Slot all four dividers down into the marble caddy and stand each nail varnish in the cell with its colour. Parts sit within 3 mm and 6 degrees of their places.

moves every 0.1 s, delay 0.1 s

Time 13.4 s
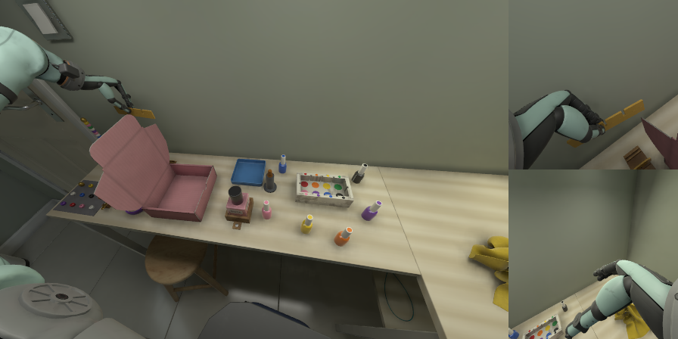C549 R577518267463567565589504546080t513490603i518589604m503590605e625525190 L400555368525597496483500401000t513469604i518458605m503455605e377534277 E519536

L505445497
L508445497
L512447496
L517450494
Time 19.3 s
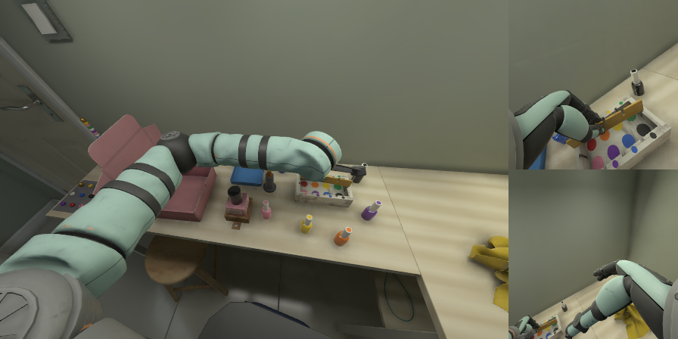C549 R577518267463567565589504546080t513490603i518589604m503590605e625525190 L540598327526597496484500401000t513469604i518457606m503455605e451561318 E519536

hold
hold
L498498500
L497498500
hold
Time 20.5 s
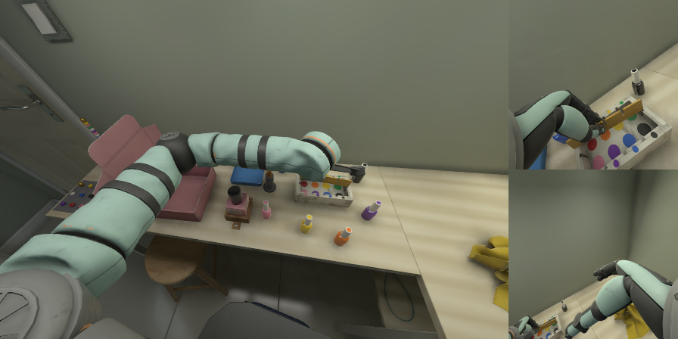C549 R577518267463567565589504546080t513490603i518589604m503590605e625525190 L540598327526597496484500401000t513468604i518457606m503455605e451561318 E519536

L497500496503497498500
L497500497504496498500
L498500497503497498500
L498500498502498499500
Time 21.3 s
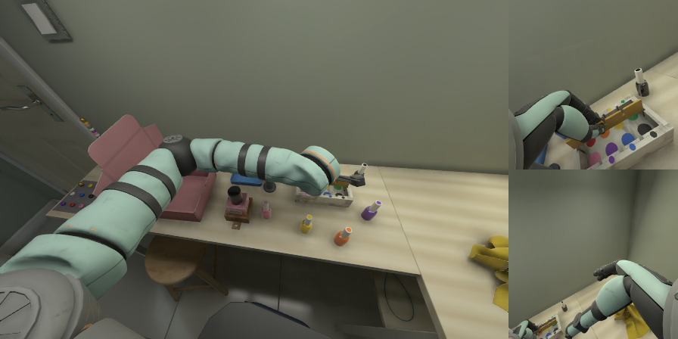C549 R577518267463567565589504546080t513490603i518589604m503590605e625525190 L539600326529596504491507401000t513468604i518457606m503455605e451563317 E519536

L500501499500500499500
L500501499t500494499i500502499
L499500499500500499500
L499500499500500498500
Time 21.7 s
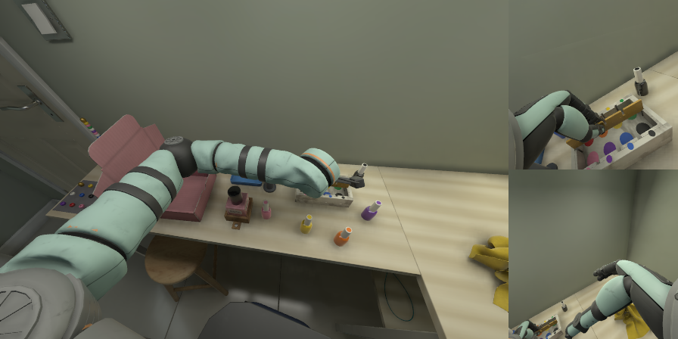C549 R577518267463567565589504546080t513490603i518589604m503590605e625525190 L540601326530595504491507401000t513469605i518457606m503455605e451564317 E519536

hold
L499499500500500499500
L498500500
L498500500500500499500
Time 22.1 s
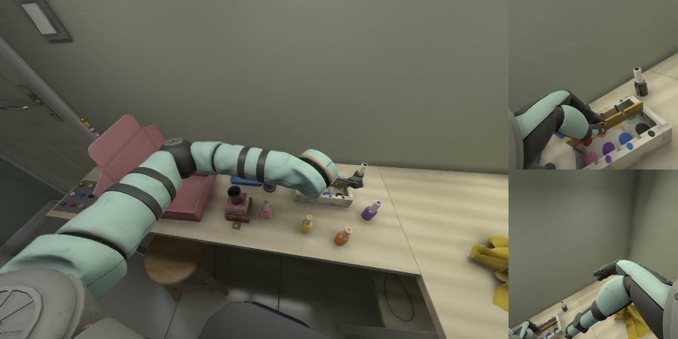C549 R577518267463567565589504546080t513490603i518589604m503590605e625525190 L540602326532595504491507401000t512469605i518458605m503455605e450565317 E519536

L498500499
L498500499500500499500
L498500499
hold
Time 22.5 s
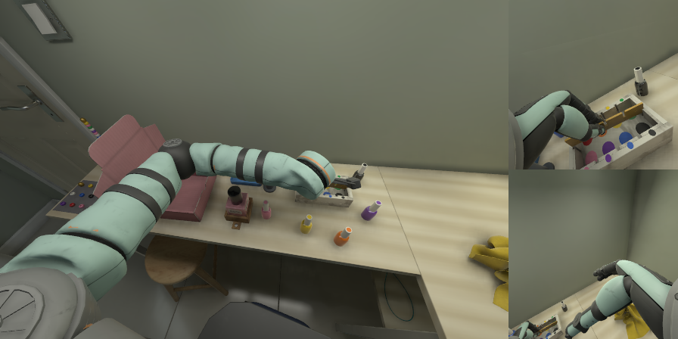C549 R577518267463567565589504546080t513490603i518589604m503590605e625525190 L539602326533594504491507401000t513469605i518458605m503455605e450566317 E519536

hold
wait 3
L499495499
L499490499
L499489499
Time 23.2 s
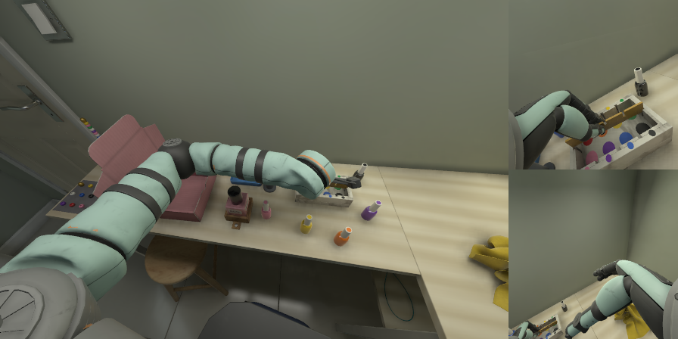C549 R577518267463567565589504546080t513490603i518589604m503590605e624525190 L539600326533594504491507401000t512469605i518458605m503455605e450565317 E519536

L499491500
hold
hold
hold
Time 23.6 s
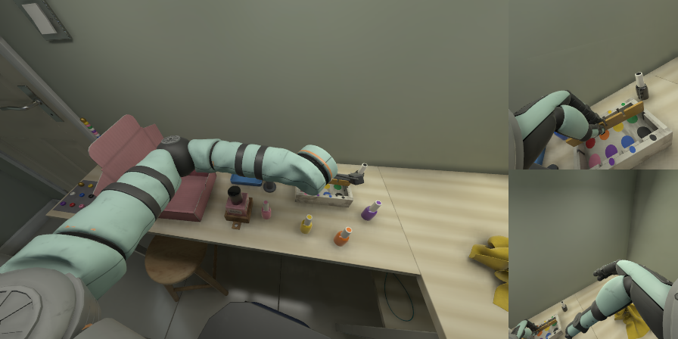C549 R577518267463567565589504546080t513490603i518589604m503590605e625525190 L539599326533594504491507401000t512469605i518458605m503455605e450563317 E519536

hold
L498498499
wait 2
L499499499498499501500
L499500500496498501500
L499499500495498501500
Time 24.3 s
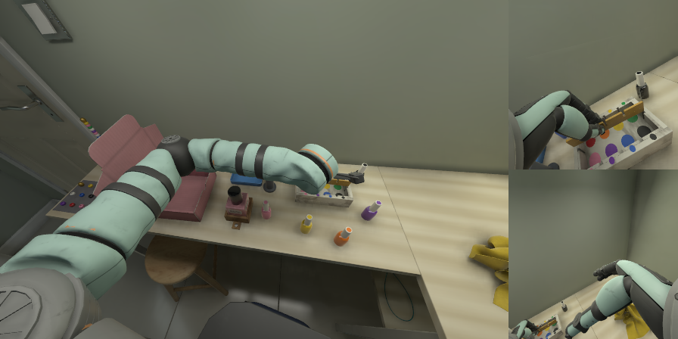C549 R577518267463567565589504546080t513490603i518589604m503590605e625525190 L539599326532595502493504400000t512469605i518458606m503455605e450563318 E519536

L499499500495499502500
L499499500496499502500
L499499499497499501500
L499500499t502494498i500500499m500501500
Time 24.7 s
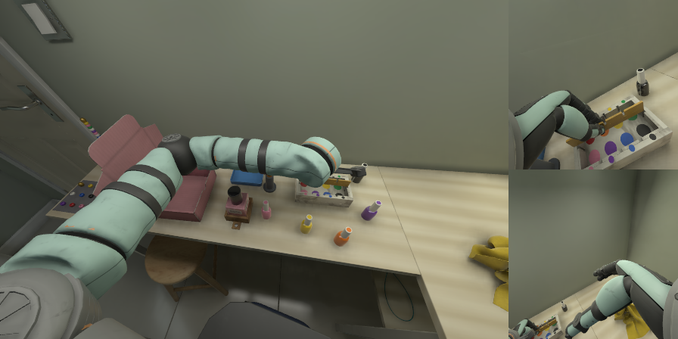C549 R577518267463567565589504546080t513490603i518589604m503590605e625525190 L539599326530595496495498400000t512469605i518458606m503455605e451562318 E519536

L499501499
L499502500
L499502500
L499501499
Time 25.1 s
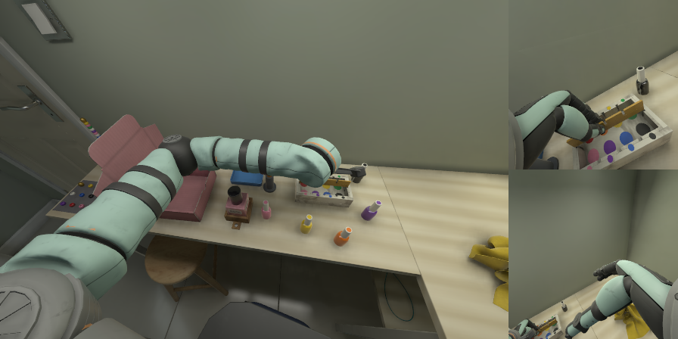C549 R577518267463567565589504546080t513490603i518589604m503590605e625525190 L539601326529595496495497400000t513469605i518457606m503455605e451563317 E519536

L500500498500500499500
L500500498
L499500499500500498500
L498500500
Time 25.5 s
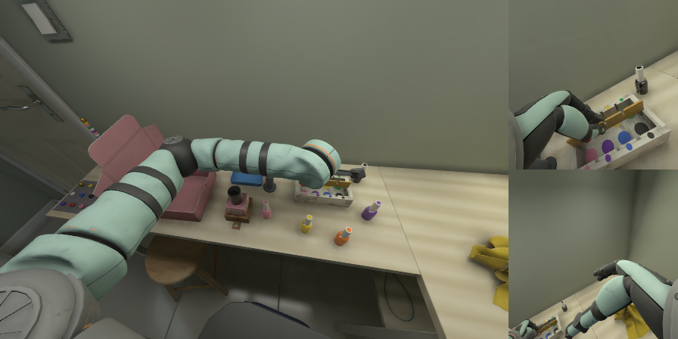C549 R577518267463567565589504546080t513490603i518589604m503590605e625525190 L540601326531595496495497400000t513468605i518457606m503455605e451564317 E519536

hold
L499500500499500499500
L499500499
L498500499500500499500
